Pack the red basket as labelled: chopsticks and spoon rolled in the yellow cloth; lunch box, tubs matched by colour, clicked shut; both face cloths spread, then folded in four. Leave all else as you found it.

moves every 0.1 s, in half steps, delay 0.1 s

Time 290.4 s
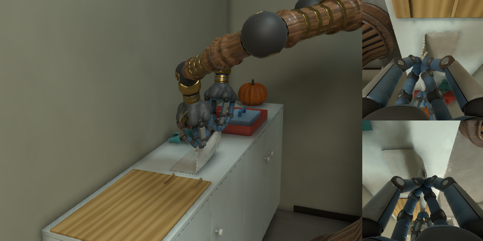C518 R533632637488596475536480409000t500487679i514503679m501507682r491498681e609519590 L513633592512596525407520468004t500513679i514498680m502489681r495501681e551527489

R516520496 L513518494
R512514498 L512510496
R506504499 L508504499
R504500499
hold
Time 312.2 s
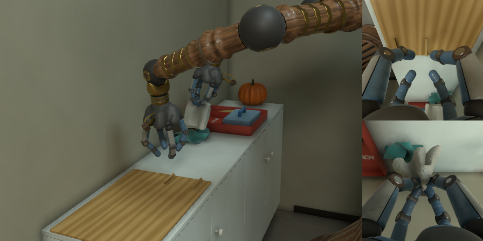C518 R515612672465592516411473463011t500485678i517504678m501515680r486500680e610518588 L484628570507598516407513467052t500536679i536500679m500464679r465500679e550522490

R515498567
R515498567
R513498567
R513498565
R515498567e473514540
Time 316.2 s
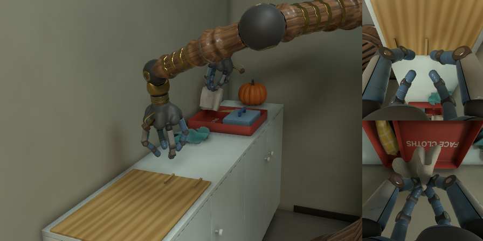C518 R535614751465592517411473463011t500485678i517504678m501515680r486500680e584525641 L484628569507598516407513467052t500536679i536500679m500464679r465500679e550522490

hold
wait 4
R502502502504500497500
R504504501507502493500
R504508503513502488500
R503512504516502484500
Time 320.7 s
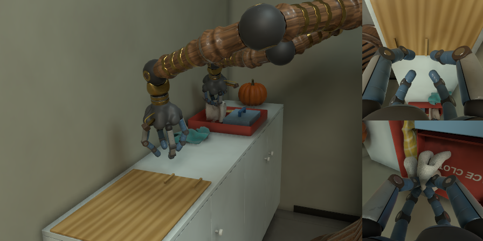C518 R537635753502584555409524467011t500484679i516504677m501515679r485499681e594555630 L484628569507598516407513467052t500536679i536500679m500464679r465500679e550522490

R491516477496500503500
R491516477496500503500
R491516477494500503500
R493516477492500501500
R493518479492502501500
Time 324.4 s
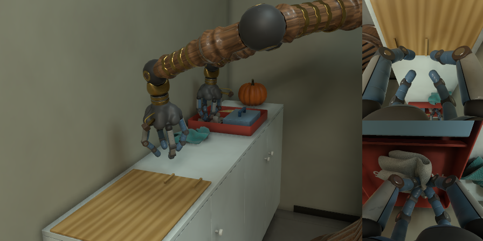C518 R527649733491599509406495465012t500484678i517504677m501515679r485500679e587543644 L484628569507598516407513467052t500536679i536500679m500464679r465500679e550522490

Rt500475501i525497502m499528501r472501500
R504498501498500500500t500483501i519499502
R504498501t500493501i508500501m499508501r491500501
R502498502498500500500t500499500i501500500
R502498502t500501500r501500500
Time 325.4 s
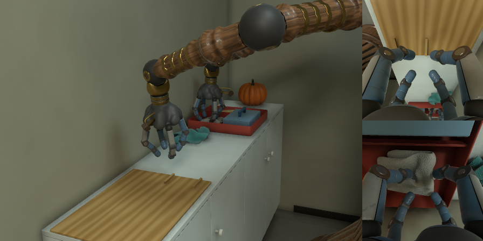C518 R528649734491599506406494465065t500458679i542500679m500542679r458500679e586542647 L484628569507598516407513467052t500536679i536500679m500464679r465500679e550522490

hold
R502498500498500502500
hold
hold
R502498502
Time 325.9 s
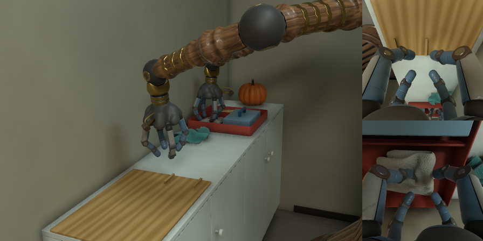C518 R528649734490599505407492465065t500458679i542500679m500542679r458500679e586541647 L484628569507598516407513467052t500536679i536500679m500464679r465500679e550522490

hold
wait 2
R502486502
R502472502498500498500
R501458504497500496500
R503450510
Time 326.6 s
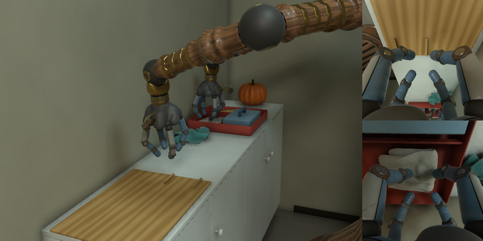C518 R527644734491600504406493465065t500458679i542500679m500542679r458500679e585538648 L484628569507598516407513467052t500536679i536500679m500464679r465500679e550522490

R504444518497500496500
R505440524497500492500
R508440529497500492500
R508444529497500494500
R508450527497500494500
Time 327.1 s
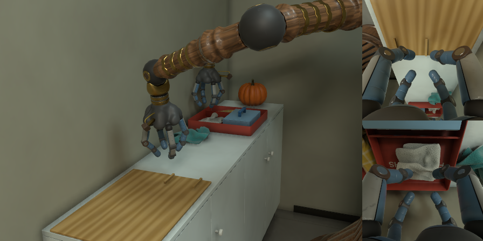C518 R529628740497600502406497465065t500458679i542500679m500542679r458500679e583530653 L484628570507598516407513467052t500536679i536500679m500464679r465500679e550522490

R507456521497500494500
R504466516497500496500
R506478511
R505488507
hold
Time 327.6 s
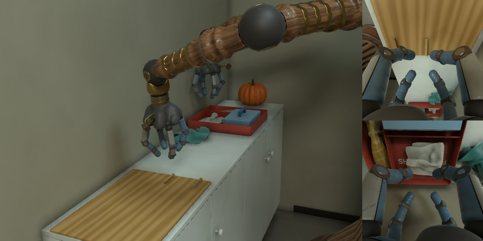C518 R529621744500600500406500466065t500458679i542500679m500542679r458500679e582526657 L484628569507598516407513467052t500536679i536500679m500464679r465500679e550522490

hold
hold
R508506501497500496500t500506500i494500500m500495500r506500500
R514514500497500494500t500511500i489500500m500489500r511500500
R520524501497500492500t500512500i488500500m500488500r512500500
R527530503497500490500t500512500i487500500m500488500r513500500
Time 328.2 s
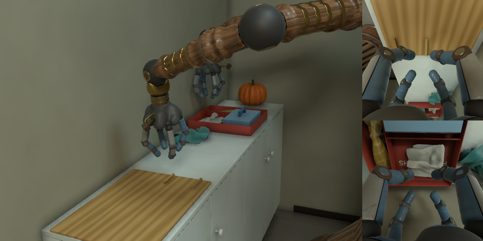C518 R531623744502600499406502465050t500466679i535500679m500535679r465500679e582528658 L484628569507598516407513467052t500536679i536500679m500464679r465500679e550522490

R531536504494500489500t500503499i497500499m500497499r503500499
R533538504494500489500t500505498i492500497m500492497r508500497
R533538504494500489500t500502500i497500500m500497500r503500500
R533538502494500489500t500503501i497500501m500497501r503500501
R533538502494500489500t500503501i498500501m500498501r502500501
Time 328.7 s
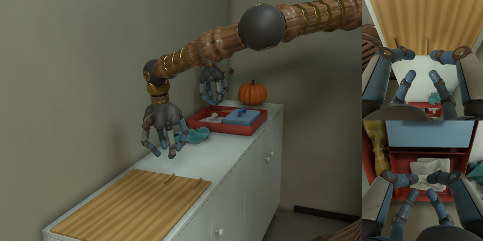C518 R539633745513599494407511465031t500475678i525500678m500525678r475500678e583534664 L484628569507598516407513467052t500536679i536500679m500464679r465500679e550522490

R531540502494500489500t500503499i495500498m500496498r505500498
R527542503495500491500t500509496i487500494m500487494r514500494
R520544501495500495500t500502499i498500499m500498499r502500499
R512542500t500505498i494500497m500493497r506500497
R506534501500500500500t500496503i506500504m500505504r493500504
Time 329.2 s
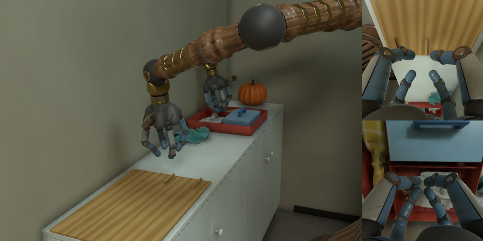C518 R546645745522597490408517464017t500482677i517500676m500518676r483500676e585542670 L484628570507598516407513467052t500536679i536500679m500464679r465500679e550522490

R504526499t500496502i505500503
R504518499r494500503
R502508500
hold
hold
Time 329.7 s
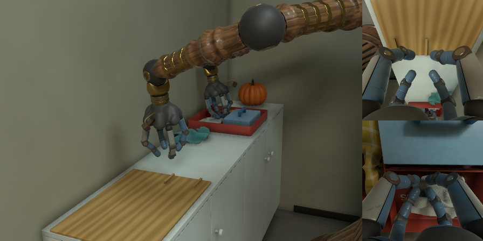C518 R546650745522597490408517465024t500478679i522500679m500522679r478500679e586544671 L484628569507598516407513467052t500536679i536500679m500464679r465500679e550522490

hold
R498498502
R495498505500500502500
R491500507
R487502508503500504500
R483502510503500506500
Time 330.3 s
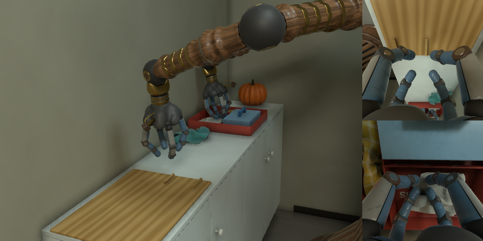C518 R543651746521597491408516465024t500478679i522500679m500522679r478500679e586545673 L484628569507598516407513467052t500536679i536500679m500464679r465500679e550522490

R481502511503500506500
R483502510503500508500
R483504510503500510500
R481504509503500510500m500501500
R481502509503500510500
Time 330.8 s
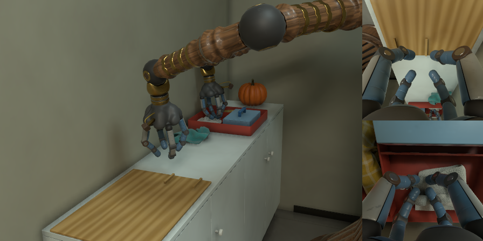C518 R537652749514599493407511465024t500478679i522500679m500521679r477500679e586545675 L484628569507598516407513467052t500536679i536500679m500464679r465500679e550522490

R483502510505500509500
R483502512506500511500m500502500
R481504511506500511500
R481502511505500509500
R485502508503500510500
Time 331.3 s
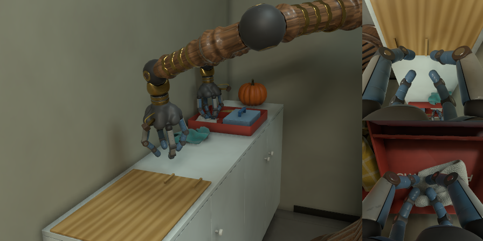C518 R531653752505600498406504465024t500478679i522500679m501521678r478500679e586545675 L484628569507598516407513467052t500536679i536500679m500464679r465500679e550522490

R487502506503500510500
R491502505i501500500
R495500505503500504500m499503502
Rm498504502
R500500500
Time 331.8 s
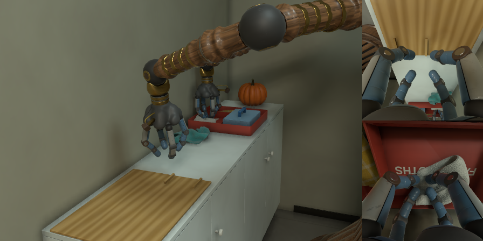C518 R529653753500600500406500465024t500478679i523499679m502521678r478500679e586545674 L484628569507598516407513467052t500536679i536500679m500464679r465500679e550522490

R500500500m497504502
Rm497505503
Ri500501500m497505503
R504500499i499502501m497505503
R508500499
R512500496m497505502
R517502494i500501500
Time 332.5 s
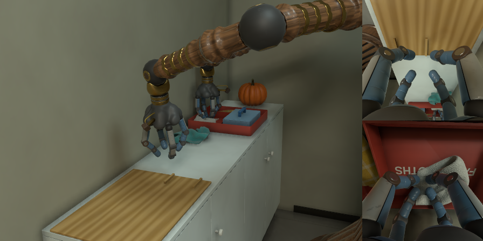C518 R529653753500600500406500465025t500478679i522501679m500522679r478500679e586544673 L484628569507598516407513467052t500536679i536500679m500464679r465500679e550522490

R523502491
R527502490i501500500e502510482
R527502488i502499500
R527502490m501501500
R527500490497500496500m502500500
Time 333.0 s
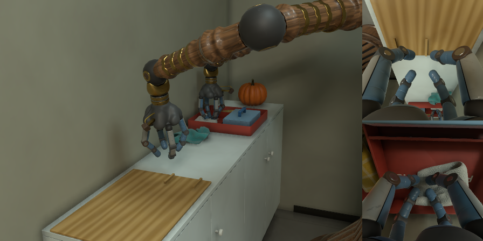C518 R534653750500600500406500465028t500478679i521501679m497525680r478500679e585544666 L484628569507598516407513467052t500536679i536500679m500464679r465500679e550522490

R527500490497500494500i502499501
R525500493497502494500m503499500
R521500491497500494500
R519500493m502499499
R516500496499500496500i501499500m502499499
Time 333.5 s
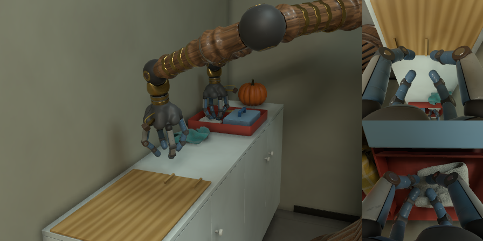C518 R540653747503600498406502465027t500478679i523500679m499524680r478500679e585544664 L484628569507598516407513467052t500536679i536500679m500464679r465500679e550522490

R510500497m502499500
Rm501499500
R504500499
Rm501499500
hold
R502496502t500497500i503500500m501503500r497500500
R500474502501500504500t500491500i510500500m500510500r491500500
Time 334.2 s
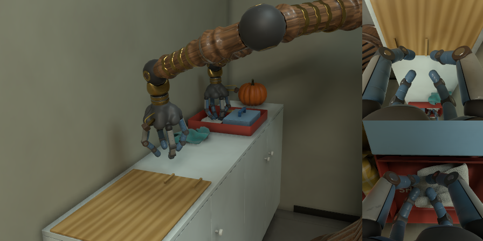C518 R541653747505600498406504465025t500478679i523499679m500522679r477500679e585544663 L484628569507598516407513467052t500536679i536500679m500464679r465500679e550522490

R496448503503500508500t500488500i514501500m500516500r488500500
R489438506503500508500i509501500m500512500
R481440509503500504500m499505500
R477442509
R473442510
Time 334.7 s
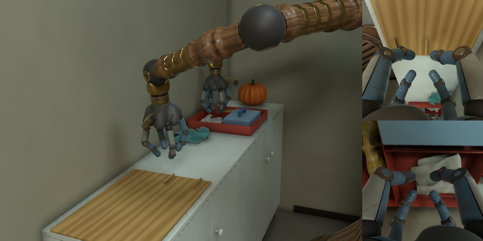C518 R537640748500600500406500465051t500465679i535500679m500536679r466500679e583535660 L484628569507598516407513467052t500536679i536500679m500464679r465500679e550522490

R473444512
R475448509
R487466506
hold
hold
